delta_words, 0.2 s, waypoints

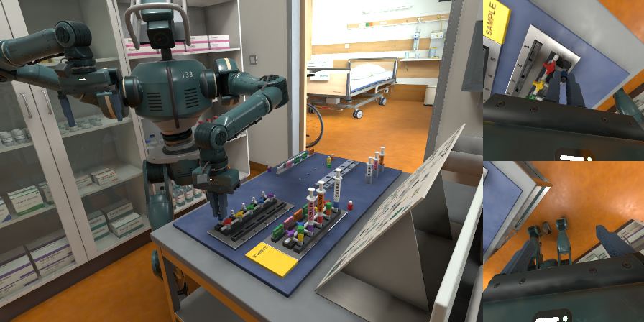R -405 153 755, 0 100 0, -97 0 -23, 110. L -85 397 643, 0 100 0, -91 0 42, 12. Base. Camera 465, -3 37 93, 100 7 0

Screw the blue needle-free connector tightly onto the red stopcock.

R right 0 L left 1 open 8 B501500500
